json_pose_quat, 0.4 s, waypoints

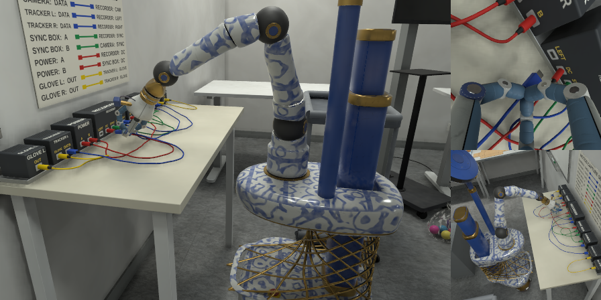R 590 134 843, 64 -6 -77, 30 -90 32, 1, tips 0 -9 133, 5 3 131, -8 6 134. Base. Camera 74 1070 1156, 18 -92 -35, -98 -19 1
{"arm": {"position": [0.590, 0.134, 0.843], "rotation": [0.101, 0.918, 0.199, 0.328], "gripper": 0.001, "thumb": [0.000, -0.009, 0.133], "index": [0.005, 0.003, 0.131], "middle": [-0.008, 0.006, 0.134]}, "base": [0.000, 0.000, 0.000]}

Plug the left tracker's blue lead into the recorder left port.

{"arm": {"position": [0.592, 0.137, 0.841], "rotation": [0.093, 0.917, 0.203, 0.331], "gripper": 0.000, "thumb": [0.000, -0.003, 0.129], "index": [0.000, 0.000, 0.128], "middle": [-0.001, 0.000, 0.127]}}
